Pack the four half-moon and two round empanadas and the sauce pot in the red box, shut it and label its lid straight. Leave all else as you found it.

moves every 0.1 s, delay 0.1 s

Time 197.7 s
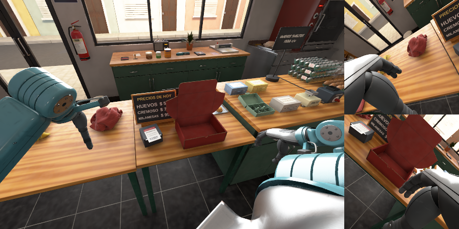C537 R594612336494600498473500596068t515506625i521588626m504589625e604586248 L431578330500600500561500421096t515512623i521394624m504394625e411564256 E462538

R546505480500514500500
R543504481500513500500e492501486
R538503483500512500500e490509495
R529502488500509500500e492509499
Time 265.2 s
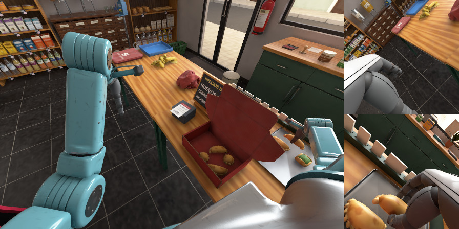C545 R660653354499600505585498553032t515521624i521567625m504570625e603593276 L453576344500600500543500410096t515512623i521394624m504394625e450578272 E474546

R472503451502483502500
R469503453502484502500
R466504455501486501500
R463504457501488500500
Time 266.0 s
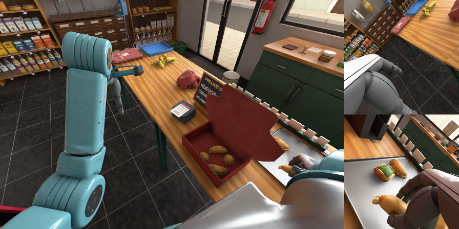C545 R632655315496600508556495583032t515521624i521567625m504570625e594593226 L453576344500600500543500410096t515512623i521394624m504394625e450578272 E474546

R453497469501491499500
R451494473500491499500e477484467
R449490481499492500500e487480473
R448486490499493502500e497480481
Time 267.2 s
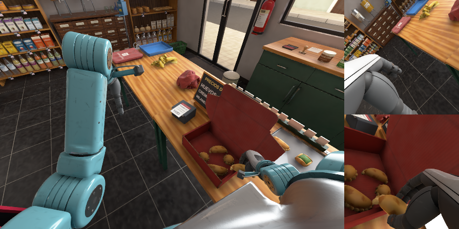C545 R571642316493600505532498595032t515521624i521567625m504570625e584596219 L454576344500600500543500410096t515512623i521394624m504394625e450578272 E474546

R462500541499498499500e489529556
R461502541499498498500e477527553
R461502542500498498500e472522552
R462503542500497498500
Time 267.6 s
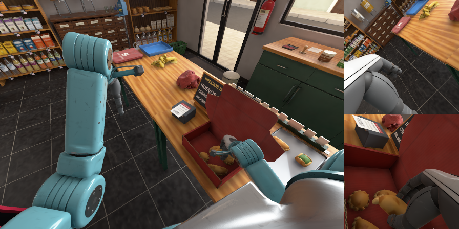C545 R554642334496600503530499595032t515521624i521567625m504570625e581608244 L453576344500600500543500410096t515512623i521394624m504394625e450578272 E474546

R465504540500498498500
R468503536500498498500e477506542
R474502528e486501534
R483501520501499499500
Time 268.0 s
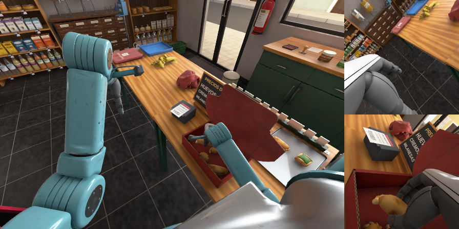C545 R539644351499600502527498596032t515521624i521567625m504570625e569613264 L454576344500600500543500410096t515512623i521394624m504394625e450578272 E474546

R491501510t499513498m501493498
R496500503
hold
hold
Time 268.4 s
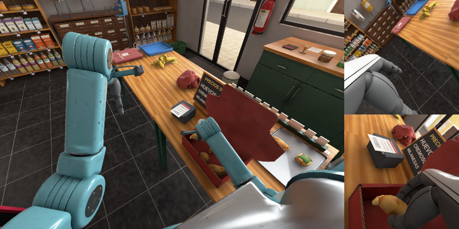C545 R534644356501600503526497597032t514520624i521566625m504569625e566613270 L454576344500600500543500410096t515512623i521394624m504394625e450578272 E474546

R500512501
R500524502
R500531501t502514497m500494498
R500533501e501501497
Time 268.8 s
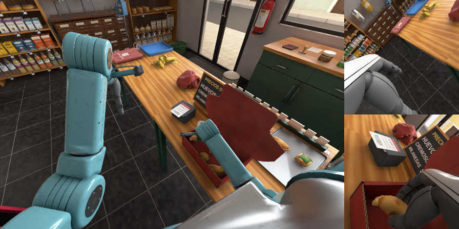C545 R534649357500600503526497597032t513520624i521566625m505569625e565613270 L453576344500600500543500410096t515512623i521394624m504394625e450578272 E474546

R500532500e504500501
R501529500e504499502
R500521500e503499502
R500513500e503499503
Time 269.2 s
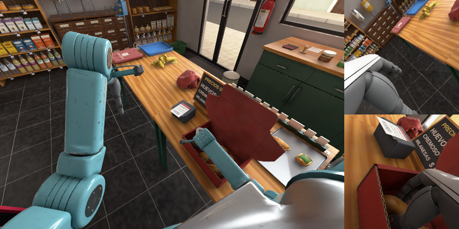C545 R534663357501600503526497597032t514520624i521566625m504569625e566613269 L453576344500600500543500410096t515512623i521394624m504394625e450578272 E474546

R500506500e503499503
hold
R501504500499500499500
hold
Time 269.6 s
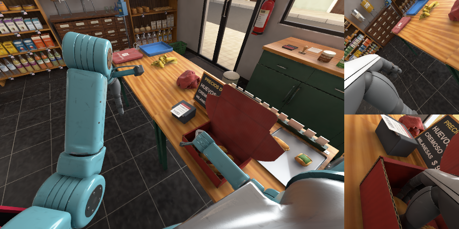C545 R534666358500600504526496597032t514520624i521565625m504568624e568613270 L454576344500600500543500410096t515512623i521394624m504394625e450578272 E474546

hold
R500500500500500500500
hold
hold
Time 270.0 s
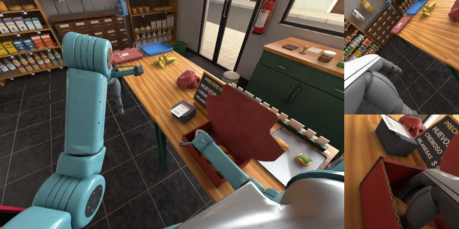C545 R534665358501600504526496597032t514519624i521565625m504568625e568613270 L454576344500600500543500410096t515512623i521394624m504394625e450578272 E474546

hold
R500500500500500500500
hold
hold
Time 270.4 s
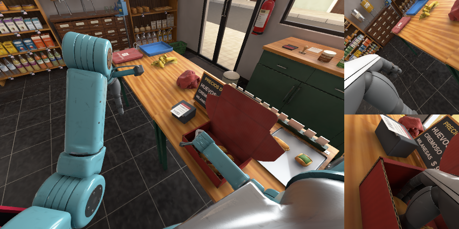C545 R534665358501600505526495597032t514520624i521566625m504568625e568613270 L453576344500600500543500410096t515512623i521394624m504394625e450578272 E474546

hold
Ri500495499m500496499
Rt501507499i500497499m500498499
Rt500499500i499500500m500499500
Ri500501500m500501500
Rt500499500i500502500m500502500
Rt500498500i500503500m500503500
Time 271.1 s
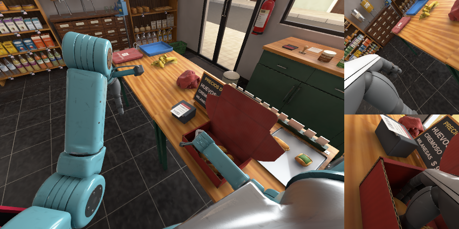C545 R534665357501600505526495597036t514518624i521567625m504570625e568613270 L454576344500600500543500410096t515512623i521394624m504394625e450578272 E474546

Rt500497500i500504500m500503500
Rt500493500i500510500m500508500
Rt501496500
Rt501499500i500507500
Rm500502500
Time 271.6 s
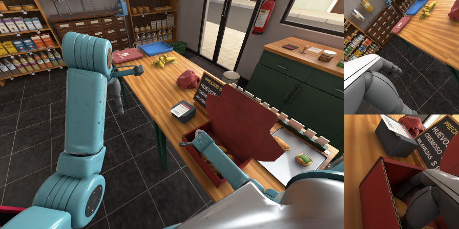C545 R534665357501600504526495597049t515512624i521576625m504577625e567613270 L454576344500600500543500410096t515512623i521394624m504394625e450578272 E474546

R501496499499500500500t500502500
R502490498498501500500t500501500
R506482493498502502500
R512473487497503504500
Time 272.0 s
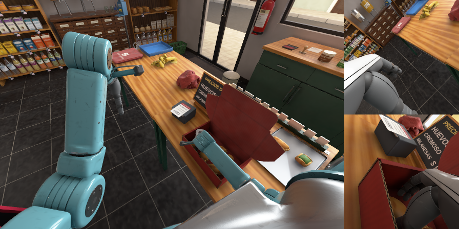C545 R535663357501600503526497596050t515514624i521579625m504579625e568613270 L454576344500600500543500410096t515512623i521394624m504394625e450578272 E474546

R520470478495504506500
R527471470494506508500
R533476464494507510500
R535481461494507511500e530489465
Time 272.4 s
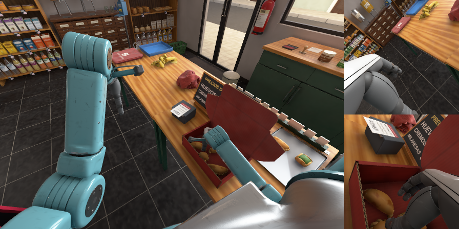C545 R542651348492600497532505595050t515514624i521579625m504579625e575611263 L454576344500600500543500410096t515512623i521394624m504394625e450578272 E474546

R536486460494507511500
R536488459494507510500
R535490458495506509500
R535491457496506509500
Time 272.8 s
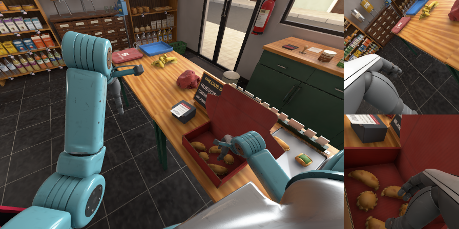C545 R557644330475596491540519590050t515514624i521579625m504579625e587605246 L454576344500600500543500410096t515512623i521394624m504394625e450578272 E474546

R535492457496506508500
R535493457497506507500
R536494459498507506500
R538494461499508505500
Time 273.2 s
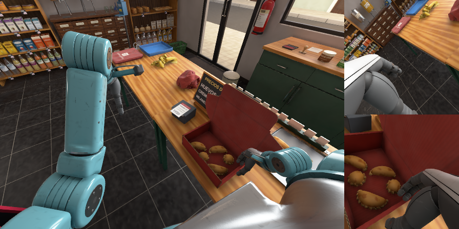C545 R571640312463592489545528585050t515514624i521579625m504579625e592593224 L453576344500600500543500410096t515512623i521394624m504394625e450578272 E474546

R542496467499508504500
R546499476499509503500
R548502491500509502500
R549504507500510500500
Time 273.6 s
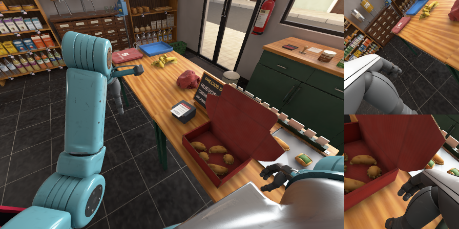C545 R589638298456589493553532579050t515514624i521579625m504579625e593579209 L454576344500600500543500410096t515512623i521394624m504394625e450578272 E474546

R548506520500510499500
R545507529500509498500e510521530
R542508534500509496500e509524536
R538508537500508495500e513518539
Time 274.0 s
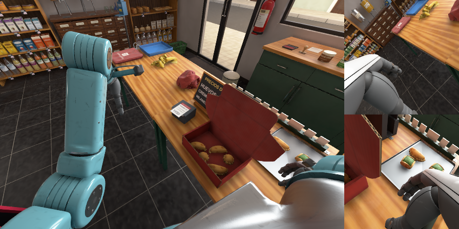C545 R609641305455589499563532571050t515514624i521579625m504579625e599582217 L453576344500600500543500410096t515512623i521394624m504394625e450578272 E474546

R536508540499508494500e516513541
R534509542499508493500e516510544
R532509543499507492500
R530508544498506491500
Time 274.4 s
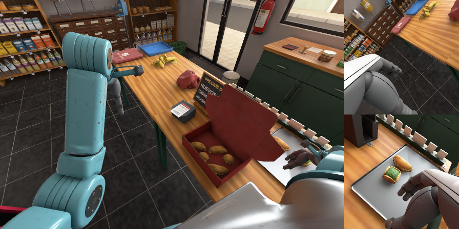C545 R626644322462592504573528562050t515514624i521579625m504579625e605588235 L453576344500600500543500410096t515512623i521394624m504394625e450578272 E474546

R528508546497505489500
R527509547497505487500
R525509547497505486500
R523510547497504485500
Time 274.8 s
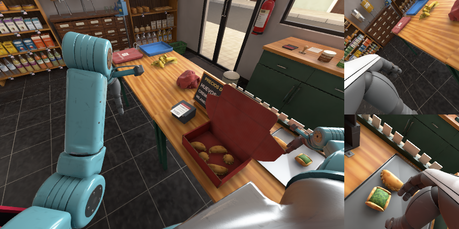C545 R639648341476597502582519555050t515514624i521579625m504579625e609589256 L453576344500600500543500410096t515512623i521394624m504394625e450578272 E474546

R519510541497502487500
R514511530497501489500
R508509518498501492500
R503504508500500496500
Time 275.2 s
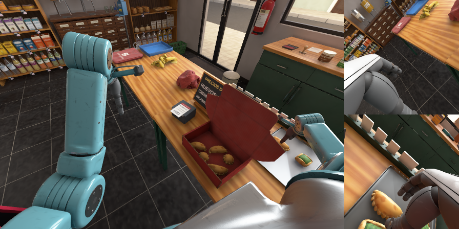C545 R648653357493600498586507550050t515514624i521579625m504579625e608588277 L454576344500600500543500410096t515512623i521394624m504394625e450578272 E474546

hold
hold
R500502500i500501500m500501500
R500510500500501500500t500497500i500503500m500503500
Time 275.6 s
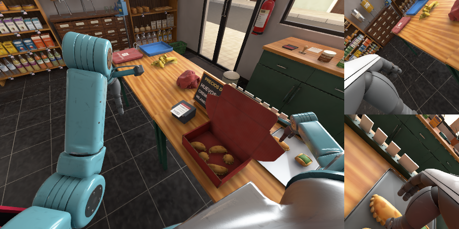C545 R649654359497600498586504550050t515514624i521579625m504579625e607588280 L453576344500600500543500410096t515512623i521394624m504394625e450578272 E474546

R499518500
R499522500500501500500
R500521500t500499500
R500519500
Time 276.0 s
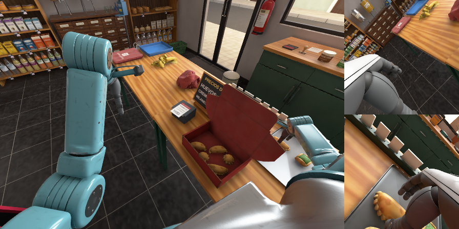C545 R649660359497600498587504549055t515512624i521582625m504582625e604590283 L454576344500600500543500410096t515512623i521394624m504394625e450578272 E474546

R500516500
R500509500
R500503500
hold
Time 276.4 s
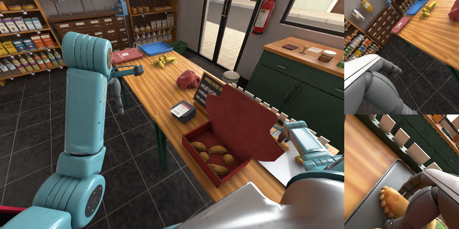C545 R649666359497600498587504549055t515511624i521582625m504582625e602591286 L454576344500600500543500410096t515512623i521394624m504394625e450578272 E474546

hold
Rt500505500i500495500m500495500
R500500500
Rt500505500i500495500
Rt500504500i500495500m500495500
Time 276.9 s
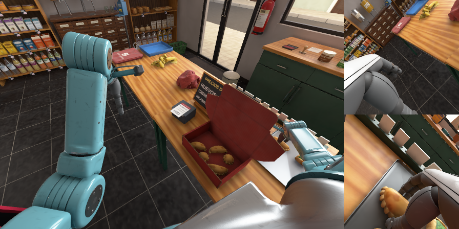C545 R649666359497600498587504549047t515515624i521578625m504578625e602591286 L454576344500600500543500410096t515512623i521394624m504394625e450578272 E474546

Rt500504500
Rt500504500i500496500m500496500
Rt500499500i500496500m500499500
Rt500502500i500500501
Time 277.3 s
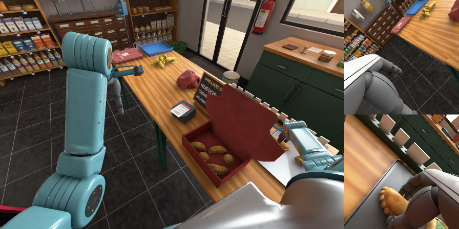C545 R649666359497600498587504549041t515518625i521574625m504574625e602591286 L454576344500600500543500410096t515512623i521394624m504394625e450578272 E474546

Rt500507499i500498500m500499500
Rt501513498i500495499m500497499
Rt501514497i500493498m500496499
R500500500t501513498i499491499m500494499
